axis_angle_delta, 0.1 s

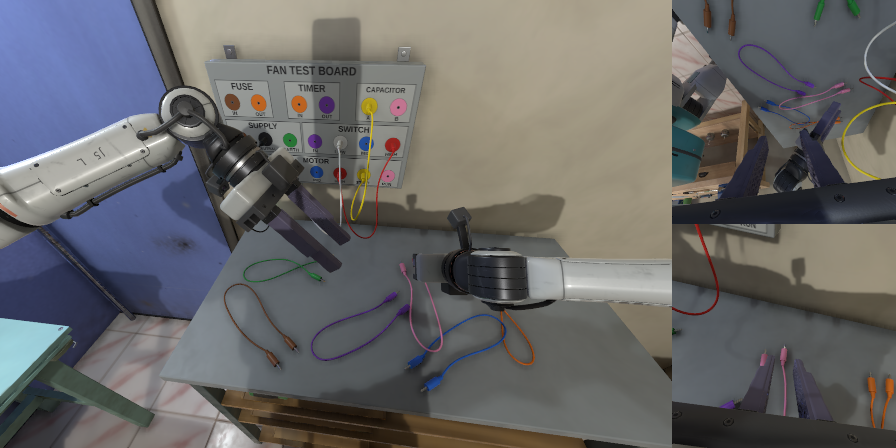R 535 -209 66, 70 -2 -71, -2 -100 1, 29. L 424 0 223, -19 -69 -70, 96 -26 0, 49. Base. Head 0 40. Camera 155 0 501, 77 0 -64, 0 -100 0

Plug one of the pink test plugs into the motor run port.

right position: 0.1 0.0 -0.1; rotation: 0.68 0.70 0.20 0.1
left position: 0.1 0.0 0.0; rotation: 0.12 -0.48 0.87 0.2
